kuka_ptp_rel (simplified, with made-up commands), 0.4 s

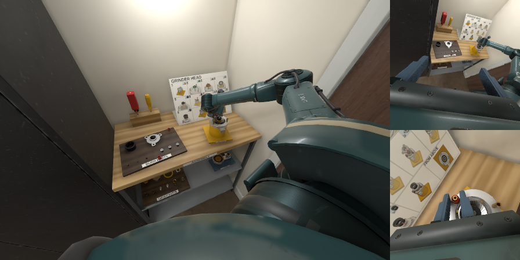R joints 92 64 -119 87 -136 71 109, 519 -549 131, 28 -65 -70, -92 -40 0, 21. L joints 114 64 -41 121 -60 91 44, 295 182 587, 54 -59 -60, -60 -77 21, 110. Torso joints 488. Base. Head -38 42. Camera 95 -52 573, 58 -46 -67, -62 -78 0

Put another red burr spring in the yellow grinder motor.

R: PTP_REL {A1 0.57, A2 0.33, A3 0.23, A4 0.43, A5 0.20, A6 0.53, A7 -0.54}
R: GRIP(30.8)
